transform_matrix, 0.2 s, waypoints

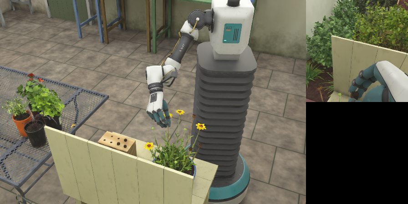R 595 -317 417, 28 45 -85, 93 -34 12, 7, tips 16 35 124, 24 57 125, 6 57 125, -10 42 56, -22 42 51. Base. Camera 1596 -292 1269, -80 -7 -59, -7 100 -2
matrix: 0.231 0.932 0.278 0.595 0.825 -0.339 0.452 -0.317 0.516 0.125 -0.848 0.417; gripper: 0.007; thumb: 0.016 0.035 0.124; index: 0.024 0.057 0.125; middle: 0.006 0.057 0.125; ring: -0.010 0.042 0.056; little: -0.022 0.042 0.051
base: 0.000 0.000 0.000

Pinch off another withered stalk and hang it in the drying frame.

matrix: 0.311 0.896 0.317 0.586 0.804 -0.426 0.415 -0.369 0.507 0.125 -0.853 0.411; gripper: 0.000; thumb: 0.017 0.050 0.119; index: 0.023 0.050 0.122; middle: 0.005 0.049 0.121; ring: -0.010 0.043 0.056; little: -0.021 0.041 0.052
